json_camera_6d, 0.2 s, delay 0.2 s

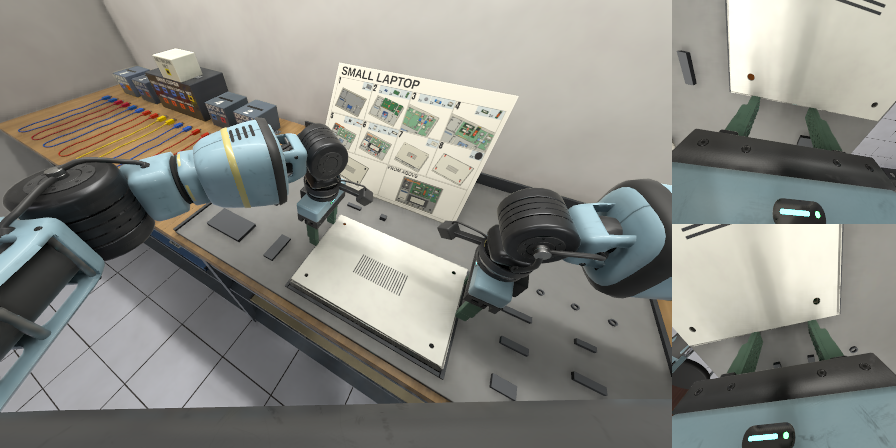R 249 139 445, 3 66 75, 51 -66 55, 64. L -30 12 552, -3 63 77, -51 65 -56, 65. Base. Head -1 50. Camera 475, 0 -64 -77
{"right": {"position": [0.249, 0.139, 0.445], "rotation": [-0.858, -0.370, 0.355, 0.512, -0.657, 0.553], "gripper": 0.064}, "left": {"position": [-0.030, 0.012, 0.552], "rotation": [0.859, 0.414, -0.302, -0.511, 0.654, -0.557], "gripper": 0.065}, "base": [0.000, 0.000, 0.000], "head": [-0.016, 0.872]}

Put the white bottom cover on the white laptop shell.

{"right": {"position": [0.245, 0.134, 0.447], "rotation": [-0.863, -0.376, 0.336, 0.505, -0.660, 0.557], "gripper": 0.064}, "left": {"position": [-0.023, 0.015, 0.548], "rotation": [0.859, 0.402, -0.317, -0.512, 0.655, -0.556], "gripper": 0.065}, "base": [0.000, 0.000, 0.000], "head": [-0.017, 0.872]}
